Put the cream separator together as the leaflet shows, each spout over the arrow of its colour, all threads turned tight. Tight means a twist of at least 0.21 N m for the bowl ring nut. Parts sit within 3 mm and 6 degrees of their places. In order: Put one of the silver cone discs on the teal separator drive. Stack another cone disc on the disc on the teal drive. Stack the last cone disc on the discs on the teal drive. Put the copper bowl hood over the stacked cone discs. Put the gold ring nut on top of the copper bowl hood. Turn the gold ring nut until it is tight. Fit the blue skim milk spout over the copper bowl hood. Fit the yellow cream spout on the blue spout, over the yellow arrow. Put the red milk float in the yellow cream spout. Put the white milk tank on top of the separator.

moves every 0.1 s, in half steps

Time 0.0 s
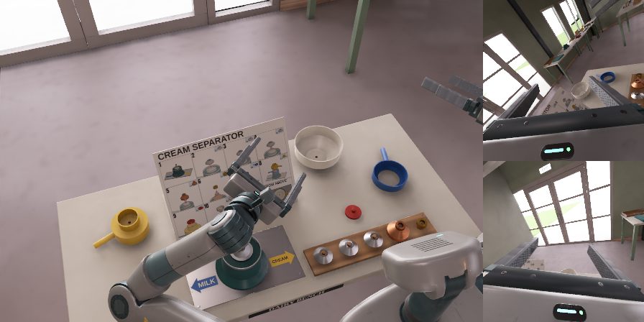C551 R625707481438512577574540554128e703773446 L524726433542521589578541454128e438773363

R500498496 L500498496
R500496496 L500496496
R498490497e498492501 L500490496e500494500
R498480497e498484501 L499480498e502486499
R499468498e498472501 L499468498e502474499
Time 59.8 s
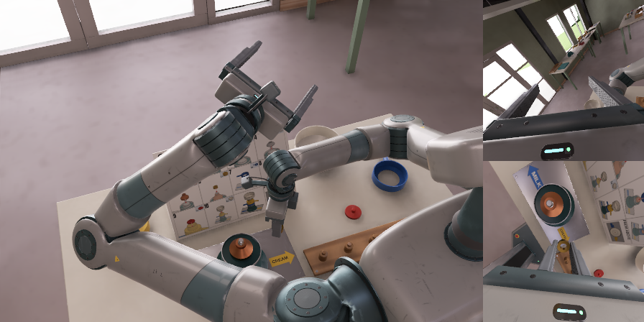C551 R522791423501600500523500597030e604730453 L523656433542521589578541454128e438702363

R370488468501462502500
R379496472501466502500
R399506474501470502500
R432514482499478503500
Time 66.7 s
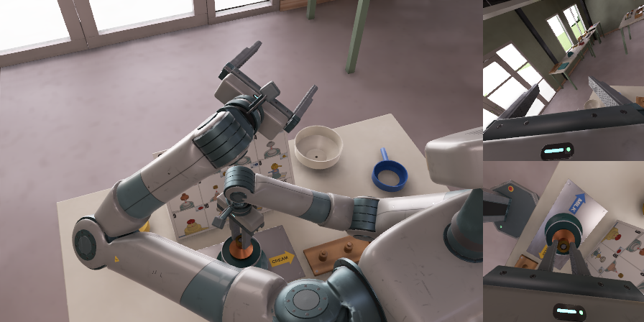C551 R499799417500600500432500574030e580758410 L523656433542521589578541453128e438702364

hold
hold
hold
hold
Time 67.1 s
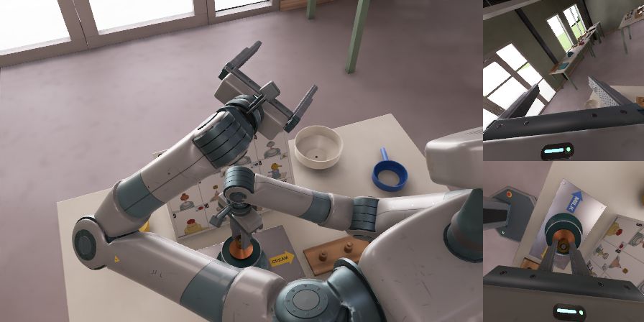C551 R499799417500600500436500577030e580758410 L523656433542520589578541453128e438702364

R502498499500454500514e507464563
R502498499500410500500e515426619
R502498499500376500500e512402639
R504498500499366498500e503408612
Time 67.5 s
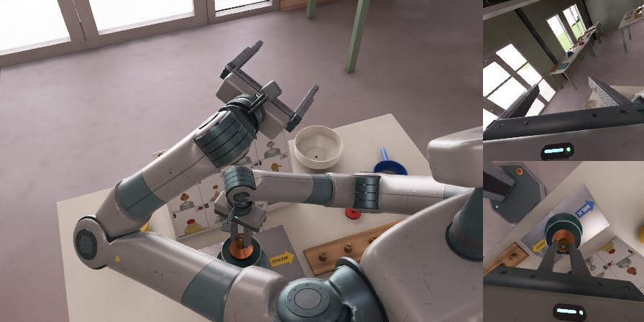C551 R499799418500600500408500539043e582750424 L524656433542521588578541453128e438702364

R504500500499362498500
R505498497499360498500
R505498497498360501500
R504496500498362501500e496450540
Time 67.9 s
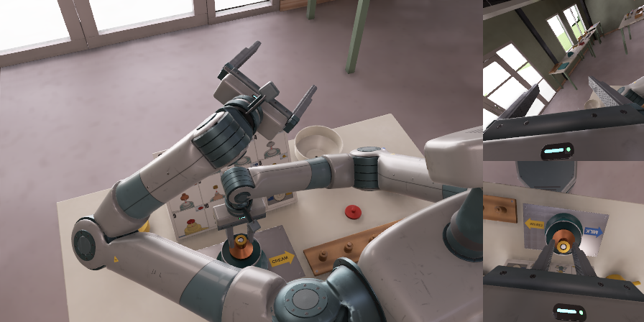C551 R499799417501600501408501460044e582739435 L523656433542520589578541454128e438702363

R504498500498362501500
R503498501498362501500
R503498498497362499500
R502498499499364498500e488452523
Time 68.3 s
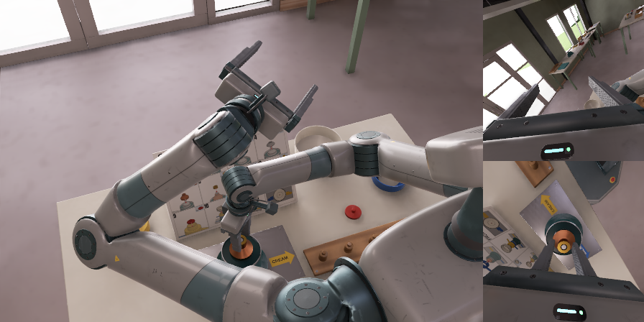C551 R499799418500600500465500406044e581731440 L523656433542521588578541453128e438702363

R502498499500366500500
R503498498498366501500e492468514
R504498500498366501500
R504496500498364501500
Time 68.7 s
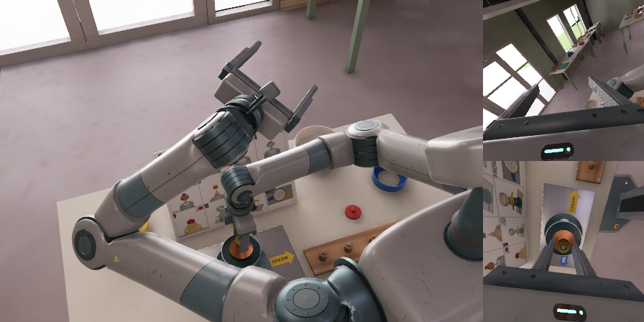C551 R499799418500600500541500409044e580725443 L523656433542521589578541454128e438702363

R502498499500364500500
R502496499500362500500
R502498499500362500500
R504496500498362501500
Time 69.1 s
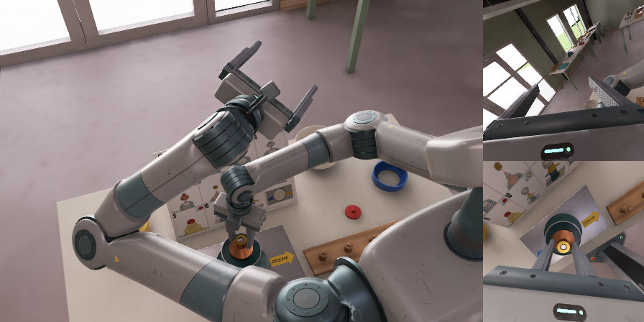C551 R499799418501600500594499466044e578720446 L523656433542520589578541453128e438702363

R503498498498362501500
R504498500498362501500
R502498499498362501500e488466507
R502498499500364500500
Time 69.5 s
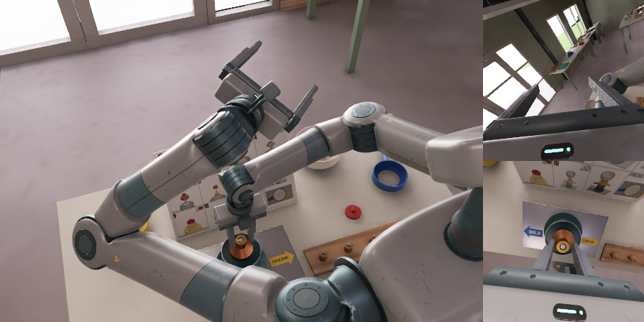C551 R499799418500600500590500544044e577714447 L523656433542521589578541453128e438702363

R502498499500364500500
R503498498500368500500
R503498498498402501500
R503496498498444501500
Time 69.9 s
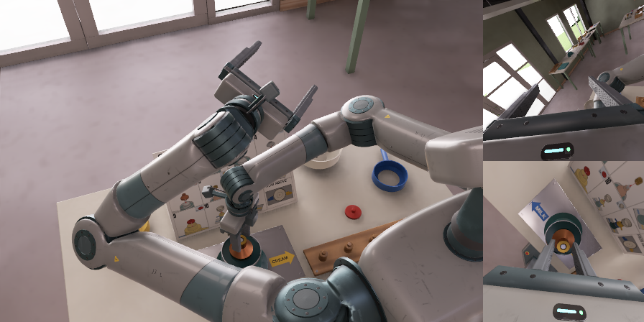C551 R499799417501600500542500591044e575710448 L523656433542520589578541453128e438702363

hold
hold
hold
R502498499500500500460
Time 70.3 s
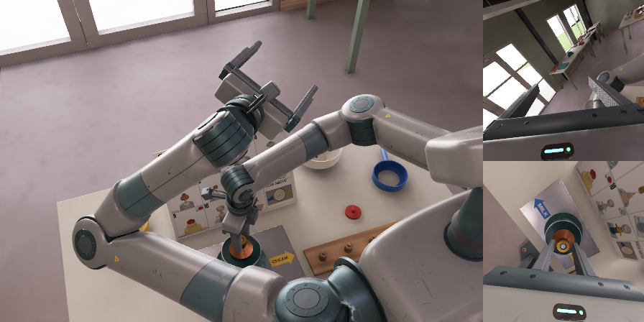C551 R499799418500600500537500593044e576709448 L523656433542521589578541453128e438702363

R502498499500502500460
R502498499500500500460
R503498501500500500490
R503498501500500500490
R503498501500500500490
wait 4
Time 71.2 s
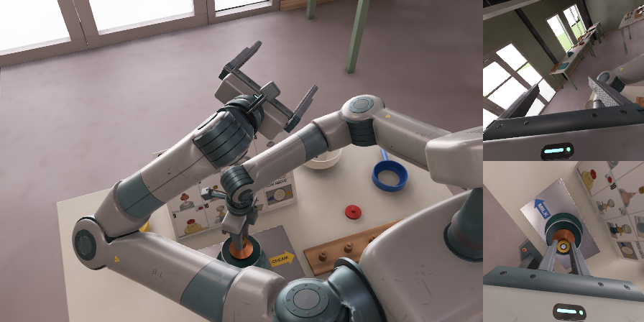C551 R499799417501600500537500593031e575710448 L523656433542521589578541453128e438702363

R503498501500544500500
R503498501502588499500e502514496
R503498501502622499500
R503498501502632499500
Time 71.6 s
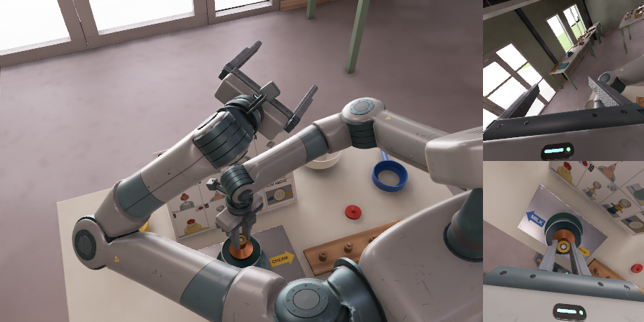C551 R499799417501600500576500565031e576712448 L523656433542521588578541453128e438702363

R503498501502634499500
R503498501502636499500e507526491
R503498501502636499500
R504498500502636499500
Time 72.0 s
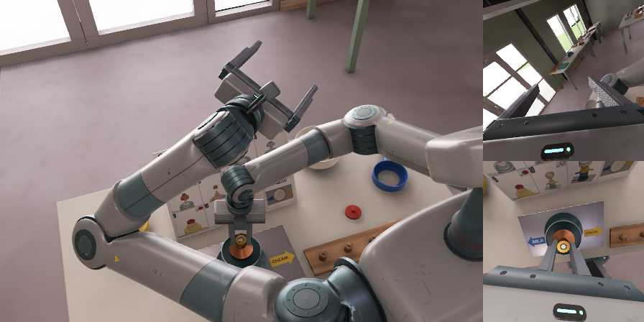C551 R499799417500600499600500492031e578716447 L523656433542521589578541453128e438702363

R504498500502636499500
R504498500502636499500
R504498500501636497500
R504498500501636497500e502532485
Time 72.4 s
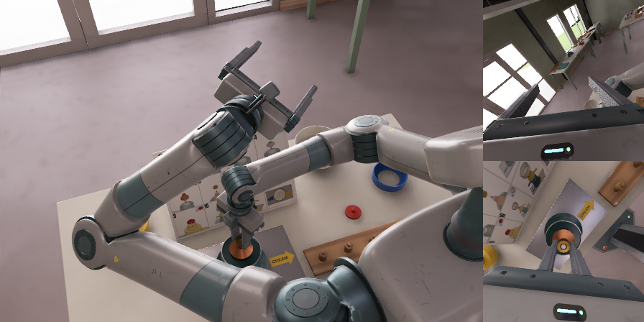C551 R499799417500600500565500424031e580723445 L523656433542521589578541453128e438702363

R504498500501636497500
R504498500501636497500
R504498500500636500500
R504498500500636500500
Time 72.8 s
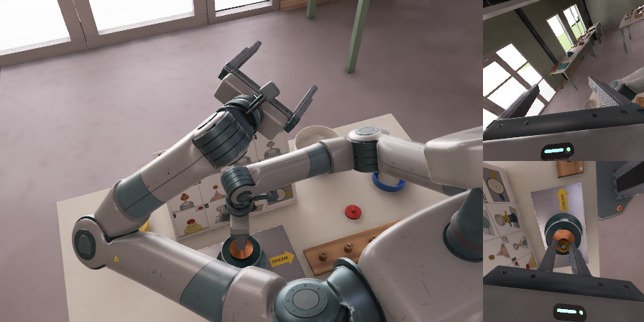C551 R499799417500600500491500400031e581729442 L523656433542521588578541453128e438702364

R504498500500636500500
R504498500500636500500e503538473
R504498500500636500500
R504498500500636500500
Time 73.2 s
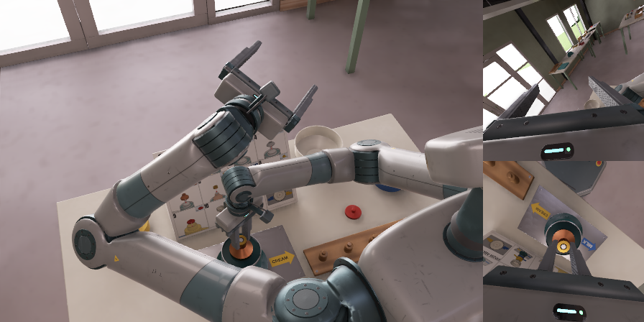C551 R499799417500600500423500436031e582736438 L523656433542521588578541453128e438702364

R504498500502634499500
R504498500502634499500
R504498500502636499500e497540460
R504498500502636499500
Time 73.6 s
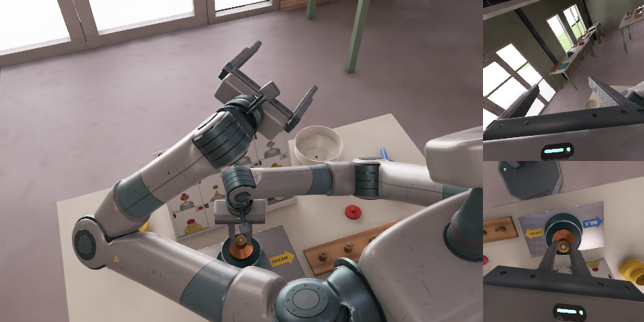C551 R499799418500600500400500509031e583744431 L523656433542521588578541453128e438702364

R504498500500636500500
R504498500500628500500
R504498500500592500500
Re493508483
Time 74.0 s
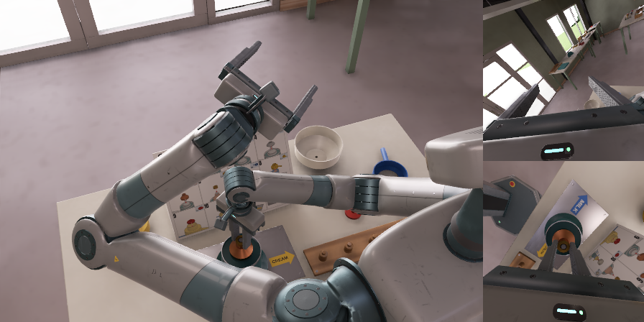C551 R499799417500600500427500568031e582751423 L523656433542520588578541453128e438702364

hold
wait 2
R504498500499500498500
hold
hold
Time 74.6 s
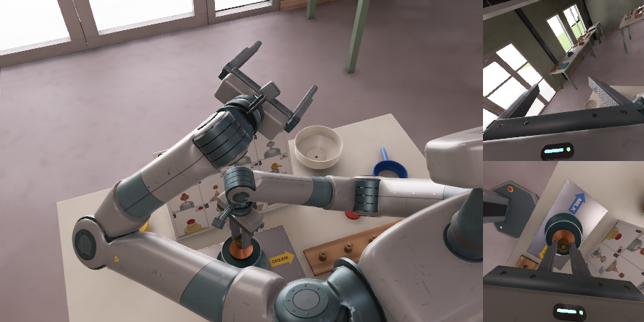C551 R499799417500600500430500572031e582751422 L523656433542520589578541453128e438702364

hold
R502498499500454500513e498464540
R503498498500408500500
R504498500500374500500e498436567
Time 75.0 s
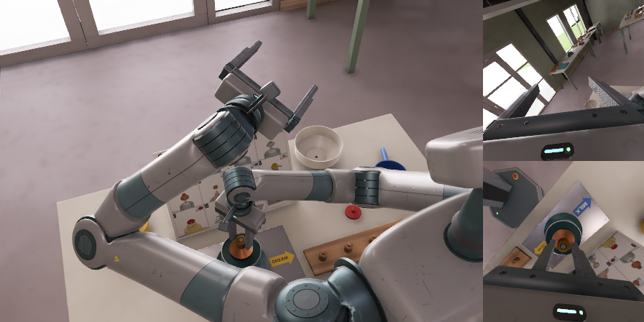C551 R499799418500600501412500548044e583748427 L523656433542521589578541453128e438702364

R503498498499362498500
R503498498499360498500
R503498498497360499500
R503498498497360499500
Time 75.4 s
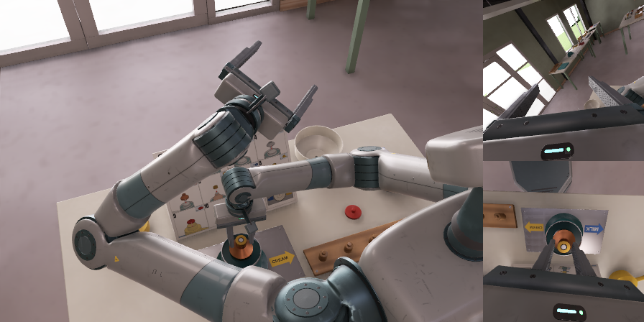C551 R499799417501600501405501469044e582739435 L523656433542520589578541453128e438702363

R503496501498360501500e494450536
R503498501498360501500
R503498501498362501500
R503498498498364501500
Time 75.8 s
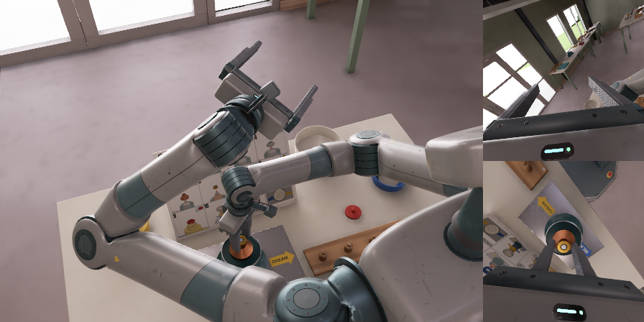C551 R499799418500600500457500410044e581731441 L523656433542521589578541453128e438702363

R503496498500368500500
R503496498500368500500
R503498498500366500500
R502498499500362500500
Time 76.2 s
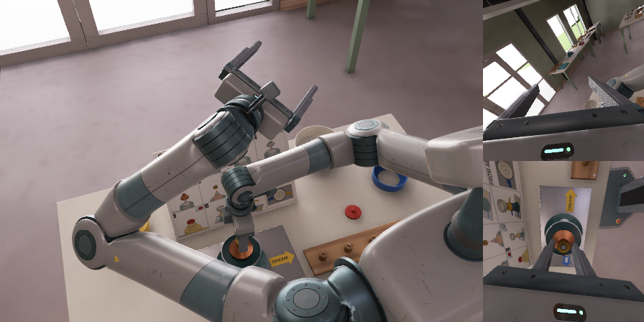C551 R499799417500600500533500405044e580725444 L523656433542520589578541453128e438702363

R502498499498360501500
R503496501498360501500
R504498500498360501500
R504498500500360500500
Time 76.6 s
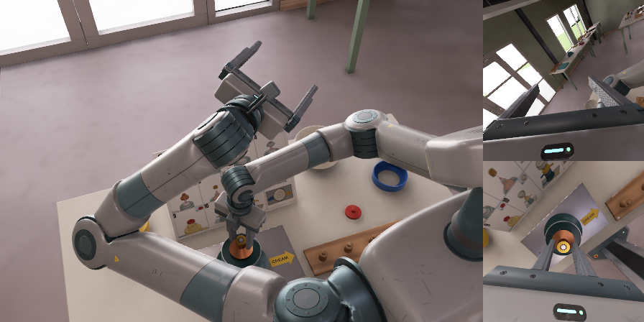C551 R499799418500600500591500459044e579719446 L523656433542521589578541453128e438702363

R503498498500360500500
R502496499500360500500
R502498499500360500500
R502496499498360501500e487468505
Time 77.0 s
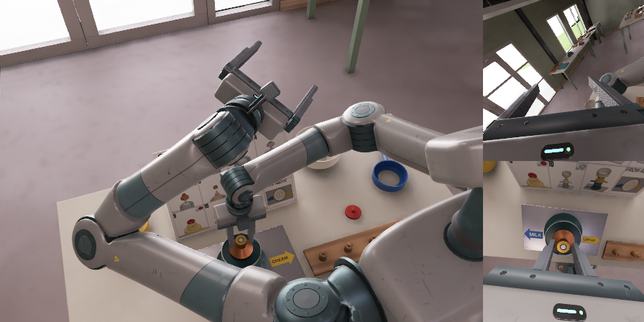C551 R499799418501600500593499538044e577714447 L523656433542520589578541453128e438702363

R503498498498360501500
R502496499498360501500
R503498498498362501500
R502498499500396500500
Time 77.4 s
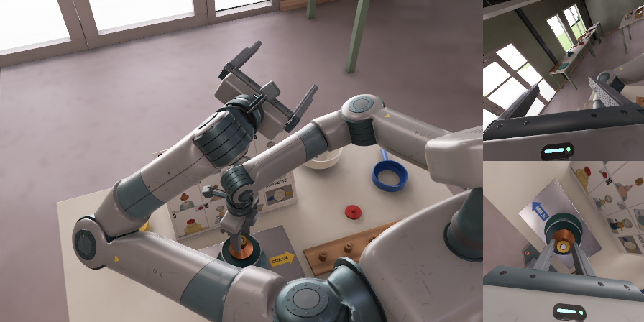C551 R499799418500600500537500593044e575709448 L523656433542521589578541453128e438702363

R504498500500440500500
R503498498
hold
hold
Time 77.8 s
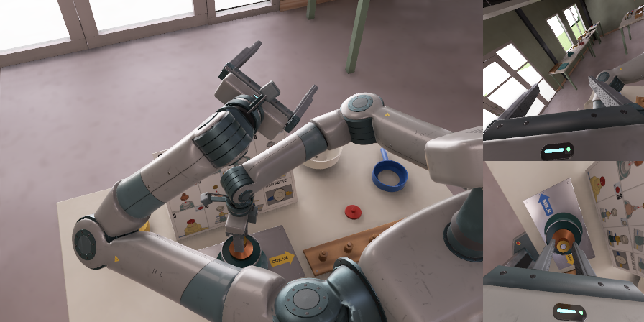C551 R499799417501600500521500598044e575708448 L523656433542521589578541453128e438702363

R502498499500500500460
R502498499500500500460
R503498501500500500469
hold
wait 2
